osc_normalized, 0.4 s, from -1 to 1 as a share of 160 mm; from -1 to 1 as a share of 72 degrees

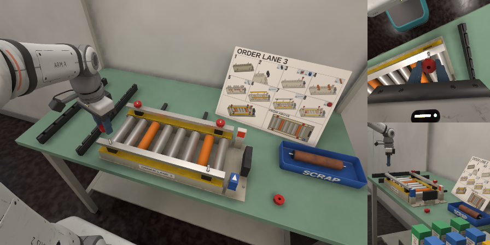R 379 145 167, 0 0 -100, 26 97 0, 29. Base. Camera 68 -235 616, 66 25 -71, 36 -93 1

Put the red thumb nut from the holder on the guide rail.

[-0.001, -0.001, -0.140, 0.000, 0.000, 0.000, 1.00, 0.000, 0.000, 0.000]
